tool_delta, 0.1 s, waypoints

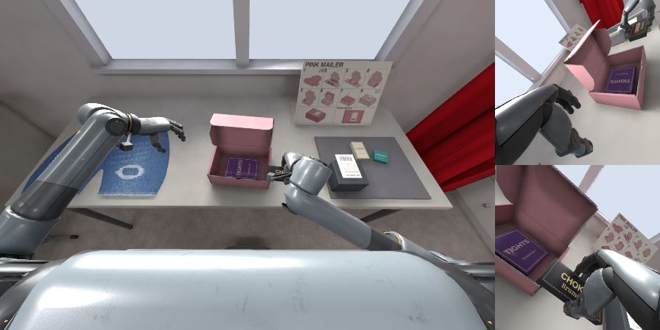R 143 529 292, 1 100 2, 11 -2 99, 50, tips 17 12 124, 26 78 125, 6 78 124, -15 79 121. L -283 484 395, 6 100 6, -72 8 -69, 64, tips 17 -7 124, 27 -87 125, 6 -87 125, -16 -87 121. Base. Camera 668, 0 85 52, 100 0 0

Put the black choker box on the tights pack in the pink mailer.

R609509510500500500485t501515498i499491499m500495499r500498500 L500500500500500500501t500500500i500500500m500500500r500500500 B500500500
